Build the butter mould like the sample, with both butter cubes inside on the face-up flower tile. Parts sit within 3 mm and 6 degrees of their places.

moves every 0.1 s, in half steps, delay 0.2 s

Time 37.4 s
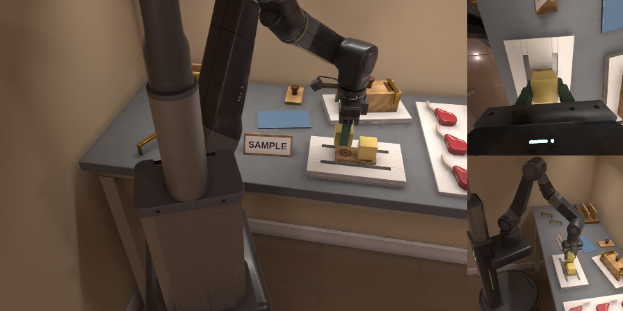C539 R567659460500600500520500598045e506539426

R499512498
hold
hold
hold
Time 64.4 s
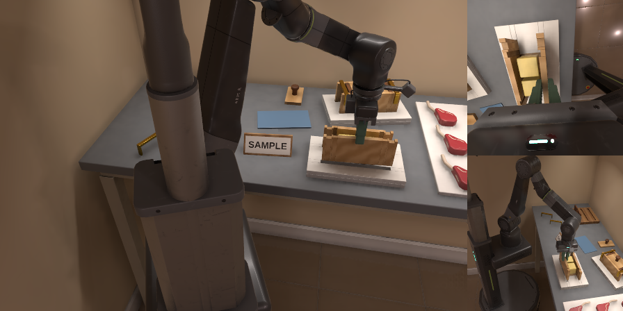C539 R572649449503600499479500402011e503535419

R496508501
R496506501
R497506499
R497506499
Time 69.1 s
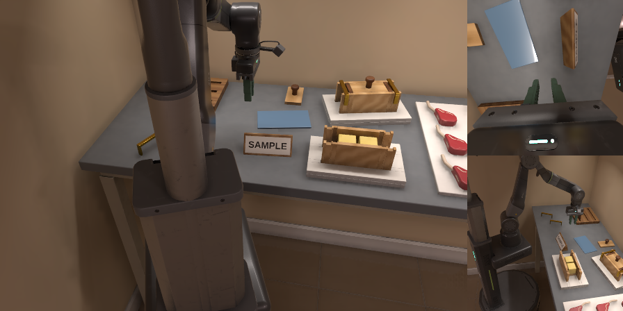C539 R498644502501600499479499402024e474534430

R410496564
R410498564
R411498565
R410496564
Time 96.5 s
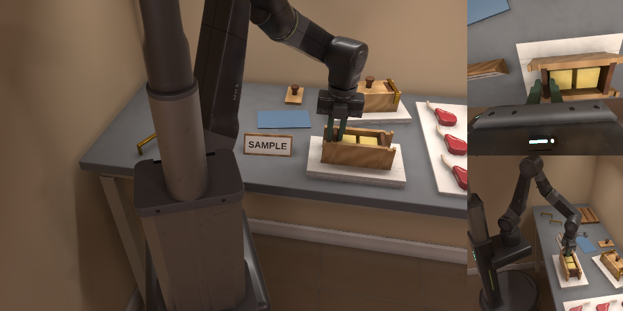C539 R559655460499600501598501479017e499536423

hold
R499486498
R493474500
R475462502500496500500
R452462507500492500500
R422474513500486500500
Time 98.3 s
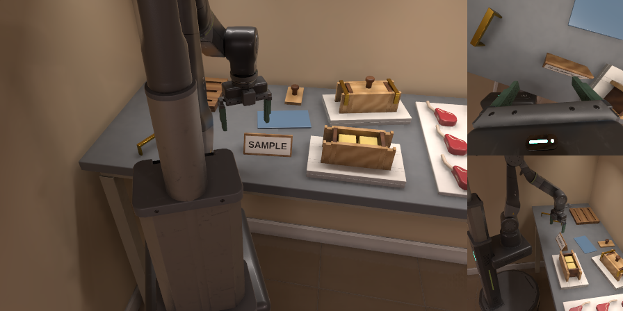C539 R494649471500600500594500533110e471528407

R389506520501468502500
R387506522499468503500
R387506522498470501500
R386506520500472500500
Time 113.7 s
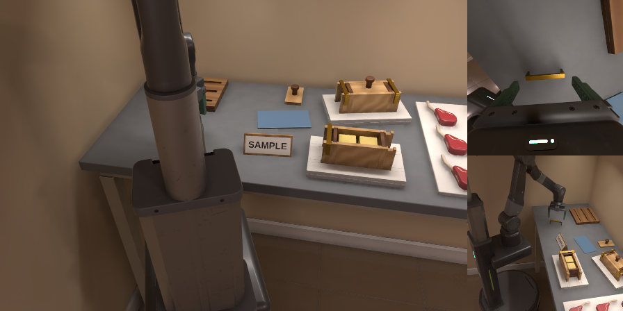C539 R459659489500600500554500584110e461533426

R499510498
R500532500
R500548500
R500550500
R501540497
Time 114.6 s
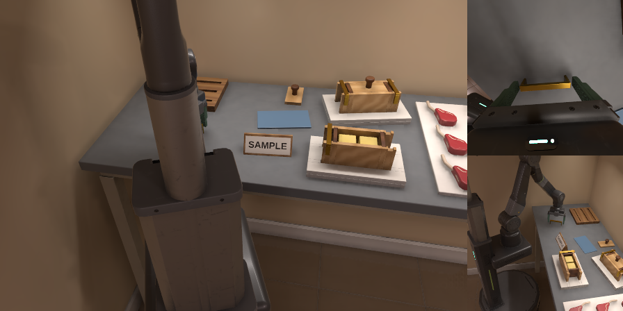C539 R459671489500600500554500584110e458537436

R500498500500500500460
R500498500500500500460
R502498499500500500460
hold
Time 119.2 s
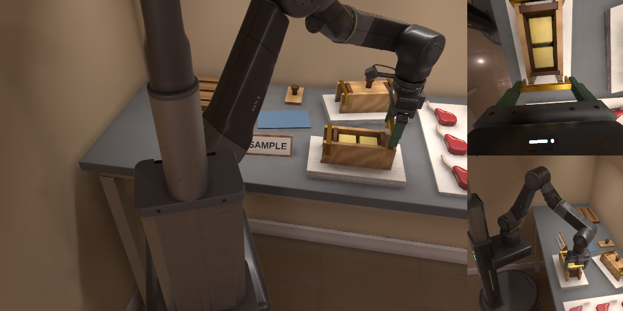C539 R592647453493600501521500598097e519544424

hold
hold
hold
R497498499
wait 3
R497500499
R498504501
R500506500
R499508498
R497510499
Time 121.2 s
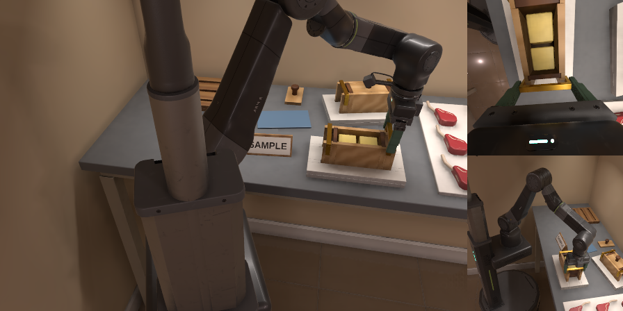C539 R592653453493600501521500598097e522546426

R500508500
R498508501
R500508500
R502502499
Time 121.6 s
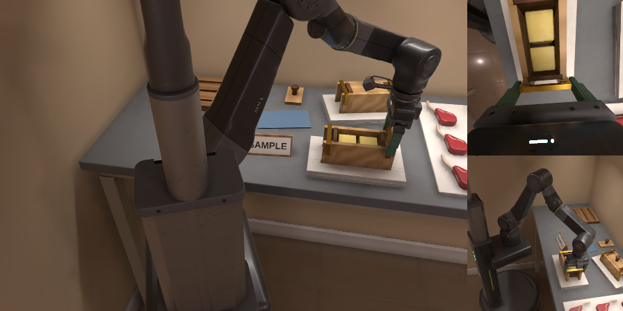C539 R593655453493600501521500598097e523547426

hold
R501502497
R499500498501500497500
R499502498498500494500
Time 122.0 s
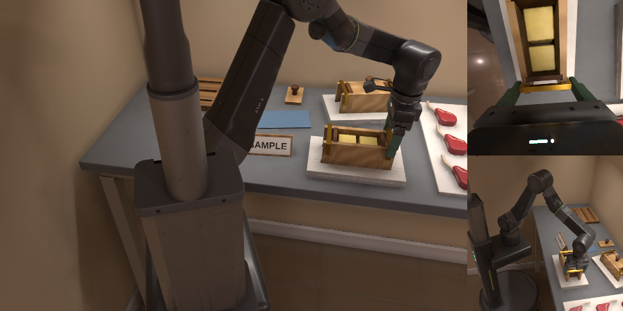C539 R593656453493600501521500598097e523547427

R500502500499500491500
R497502499499500491500
R497500499
R497500499
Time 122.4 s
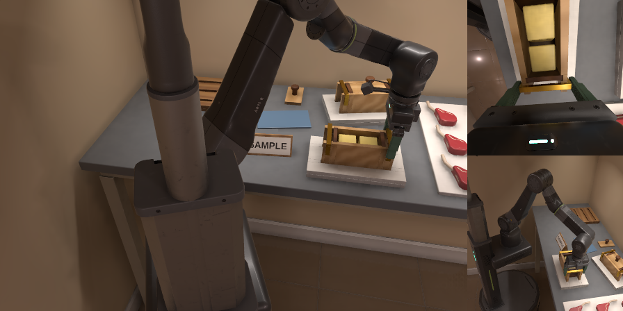C539 R593657453497600501521500598097e521546426

hold
hold
R498500501502500499510
hold
hold
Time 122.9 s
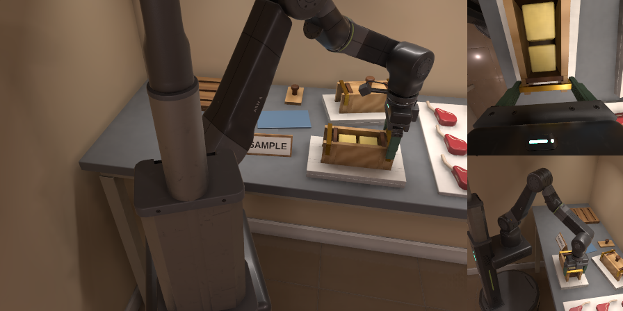C539 R593657453499600501521500598097e521546427

hold
hold
hold
hold
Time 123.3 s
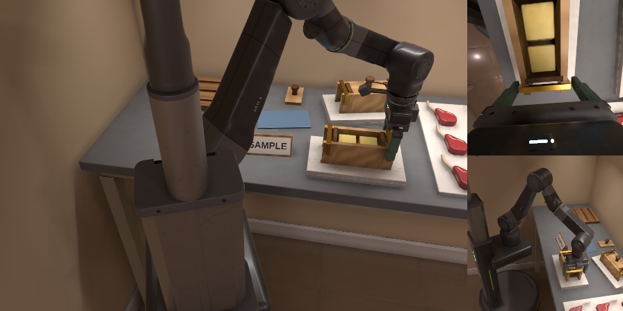C539 R593657453499600501521499598107e521546427

hold
R499488498
R497474499
R496456505
R491446515
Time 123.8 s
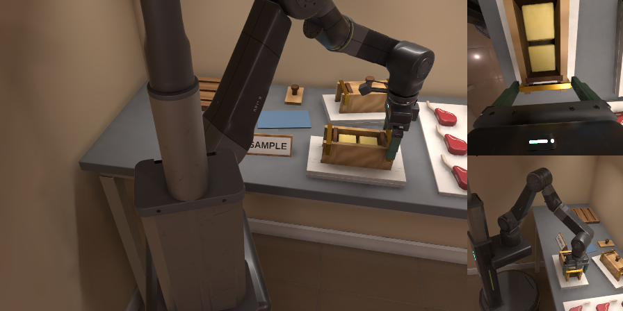C539 R593655453499600501521499598107e520545426

R477454541
R463472567499500498460
R455488587497500499460
R450496595500500500460
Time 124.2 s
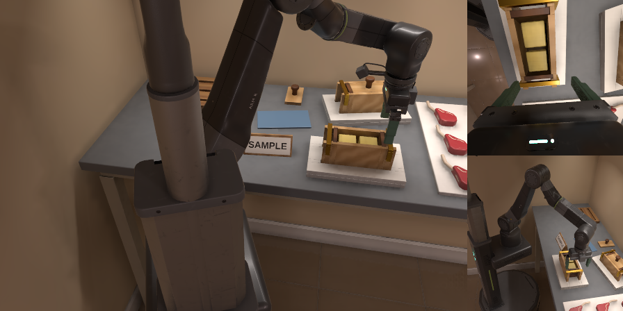C539 R589646462500600501521499598107e515543427

R448502596
R450502595
R450502595500500500460
R450502595500500500474
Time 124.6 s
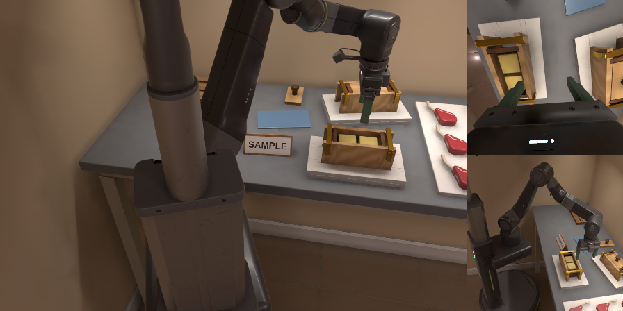C539 R578646482500600500521500598068e510544435

R449502593
R450502595
R450502595
R450500595
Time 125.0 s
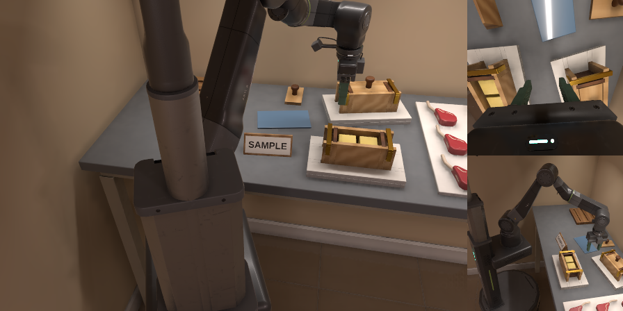C539 R568647503500600500521500598042e507548445

R450500595
R449502593
R449502593
R449502593
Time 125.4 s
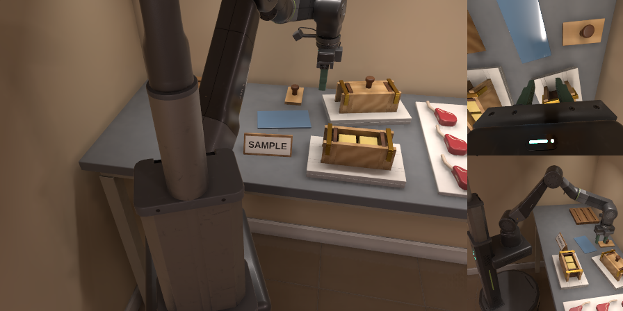C539 R557647523500600500521500598042e503554456

R451508592
R455516587
R464528569
R474536548
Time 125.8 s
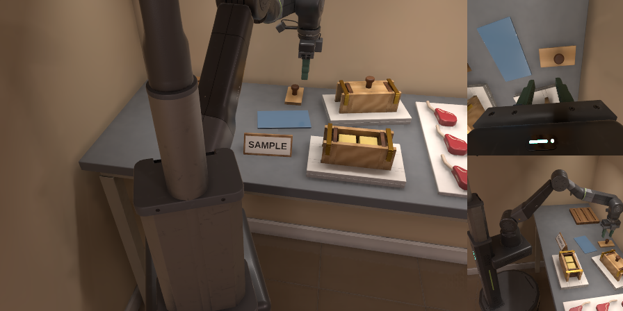C539 R547649543500600500521500598042e500563468

R485532524
R491522508
R497510499
hold
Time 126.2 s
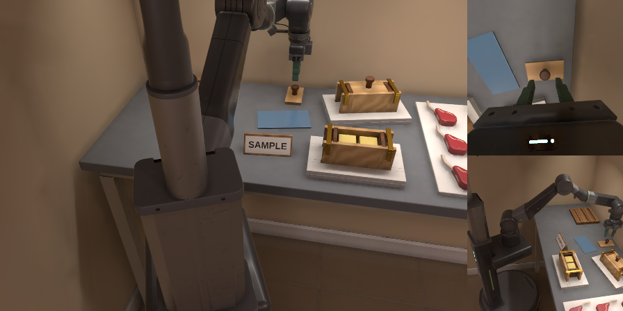C539 R544656550500600500521500598042e499569474

hold
hold
R498498497500502500500
R498502497
R498520497
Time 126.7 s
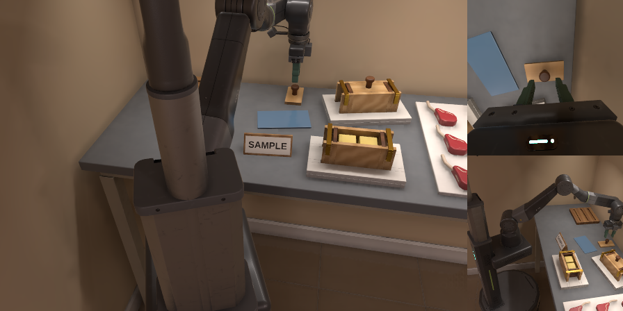C539 R544657550500600500521500598042e499569474

R496538498
R497548499
R499544498
R501534497
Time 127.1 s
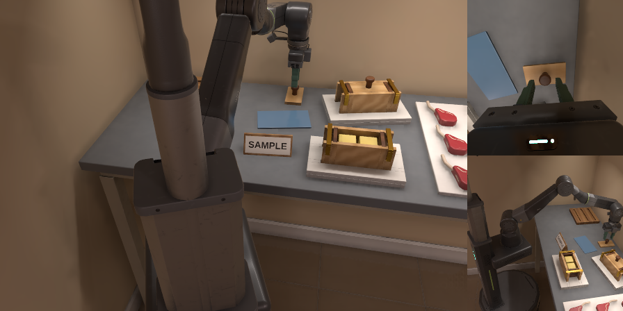C539 R543664550500600500522500598042e499571476

R498520497
hold
R499500498
hold
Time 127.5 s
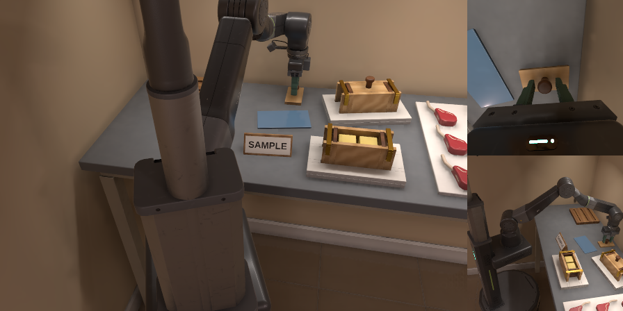C539 R543669550500600500522500598042e500573477

R499498498500500500460
R498496497500500500460
R498496497500500500460
hold
R499498498502500499472
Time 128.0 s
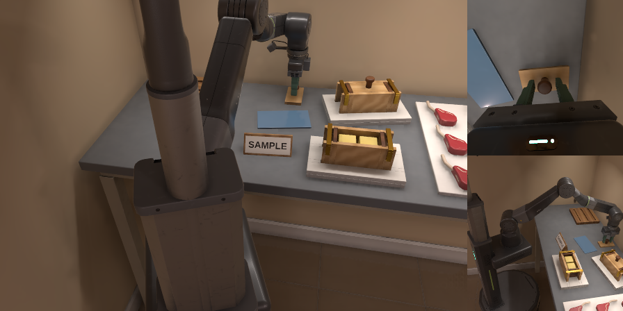C539 R543669550500600500522500598039e500573477

hold
hold
hold
hold
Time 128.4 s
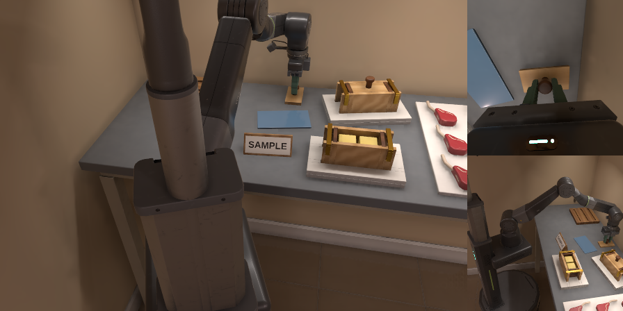C539 R543669550500600500522500598026e500573477

R499498498500500500500
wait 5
R498498497
hold
hold
hold
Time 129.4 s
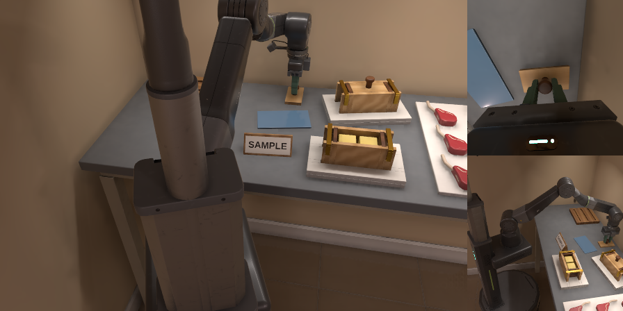C539 R543669550500600500522500598026e500573477

R499486498
R499470496
R501442487500502500500
R507424474500508500500
R515414447500518500500
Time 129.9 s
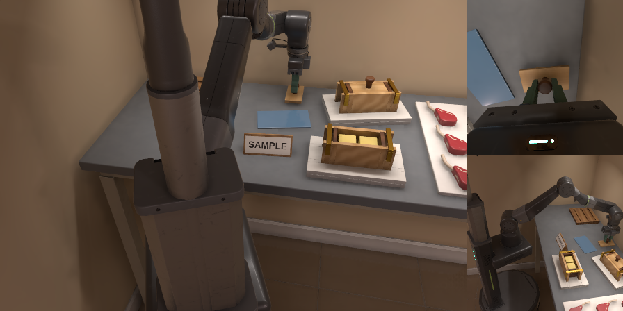C539 R544665550500600500522500598026e499570475

R524418420500530500500
R531432401500540500500
R534448391500548500500
R537464385500556500500
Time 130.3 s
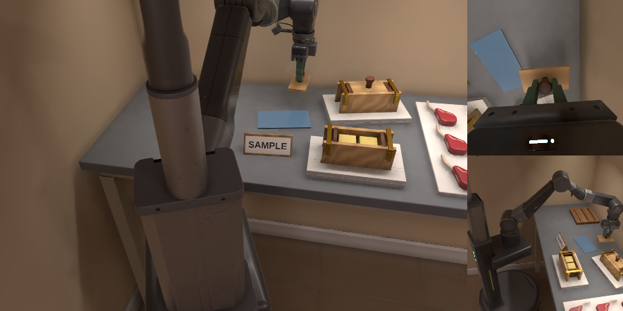C539 R548648537500600501538499593026e500556462

R537472382498562501500
R536480380498566501500
R536486380497568499500
R538490379499568498500
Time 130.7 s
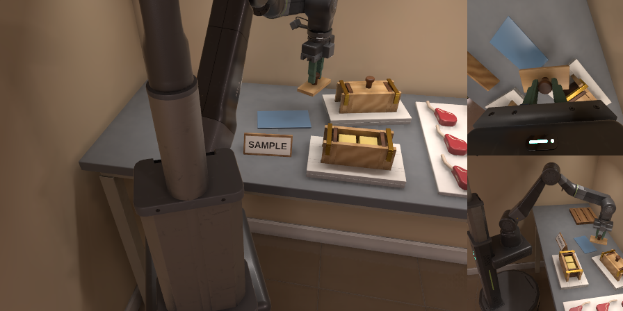C539 R556641513499600501573500569026e501546446

R538490379500568500500
R538490379500564500500
R536490380497562499500
R536492383497556499500
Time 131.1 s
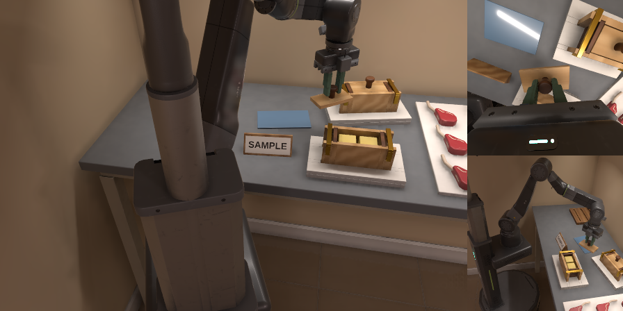C539 R564639488500600501597500525026e501539432

R534496389500548500500
R529510409500536500500
R521524434499524498500
R510530465497512499500
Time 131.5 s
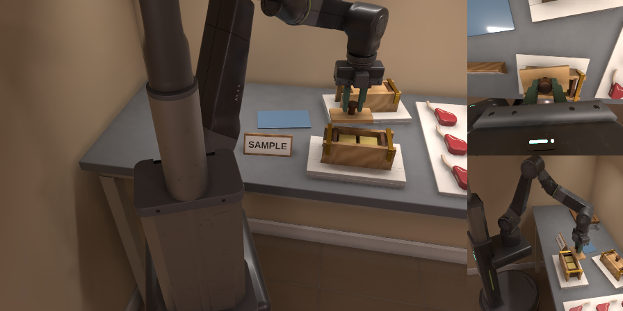C539 R572639464500600501599500486026e502536422

R501524487
R499512498500500500500
R497502499
hold
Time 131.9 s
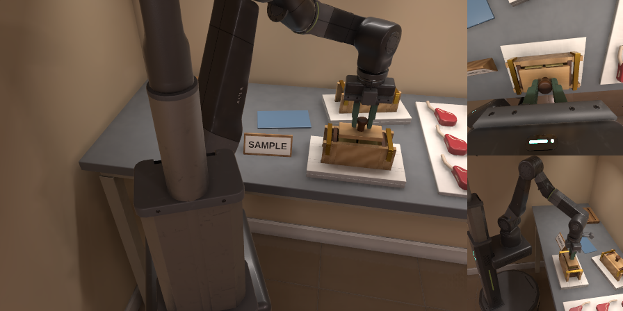C539 R574644457500600500598500478026e504537422

hold
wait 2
R498500501
hold
hold
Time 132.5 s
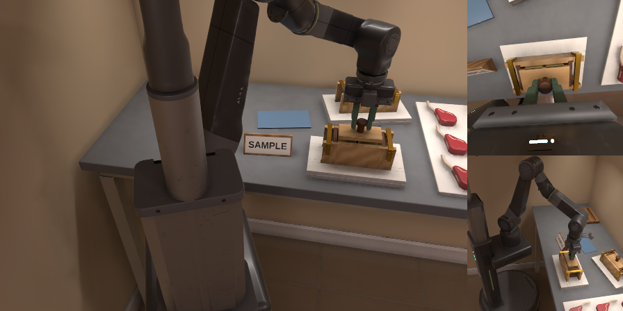C539 R574645457500600500598500479026e504537422

R498498501
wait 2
R499500498
R499504498
R497508499
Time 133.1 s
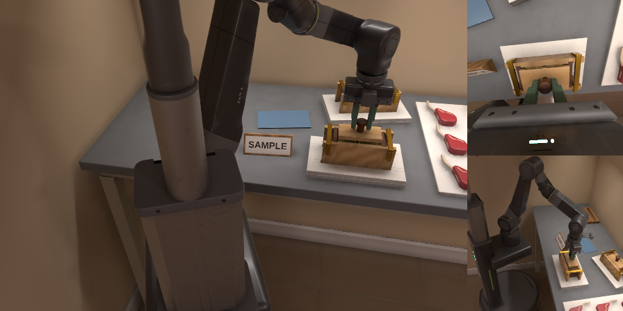C539 R574645458500600500598500479026e504537422

R497510499
R497510499
R499510498
R499510498
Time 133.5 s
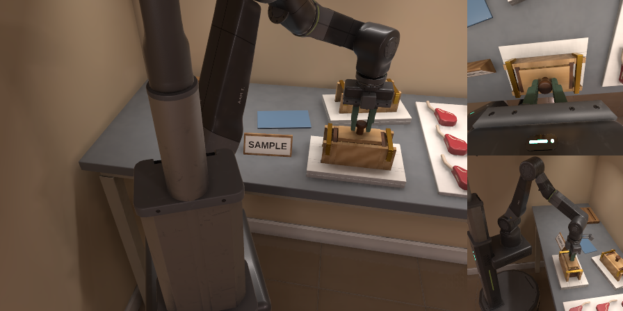C539 R574647458500600500598500479026e505537422

R497508499
R497506499
hold
hold
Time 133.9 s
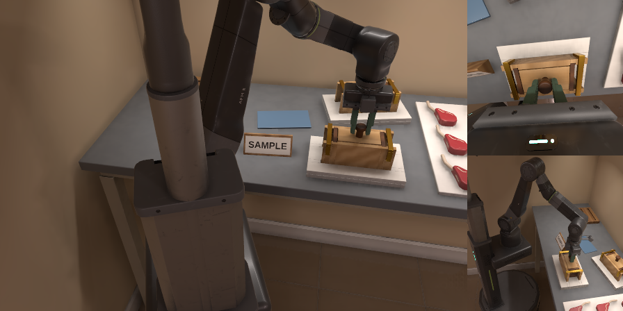C539 R574649458500600500598500479026e506538423

hold
R497498499500500500524
hold
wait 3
R500500500
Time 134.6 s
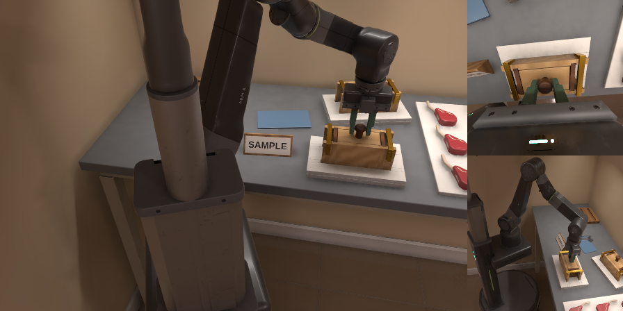C539 R574649458500600500598500479050e506538423

R500494500
R499484498
R497468499
R497452499
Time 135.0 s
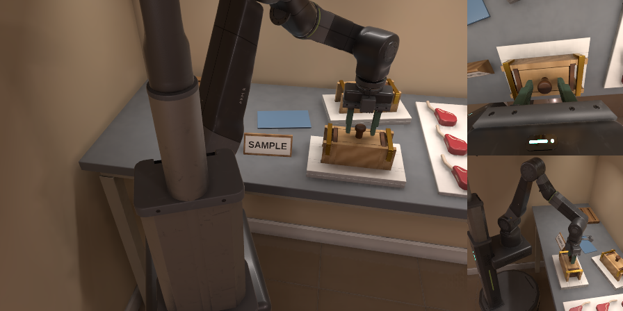C539 R574648458500600500598500479050e505537423

R497436499
R499424498
R499420498
R497424499
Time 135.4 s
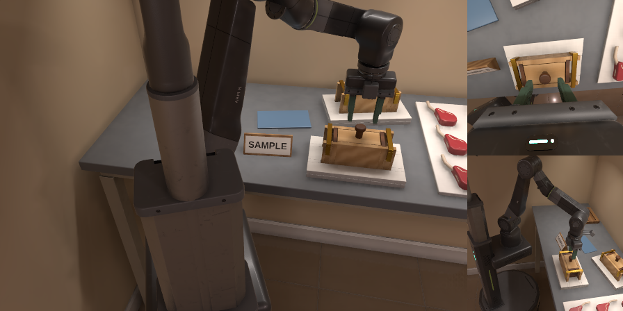C539 R574635458500600500598500479050e501535419

R497434499
R497446499
R499462498
R499476498
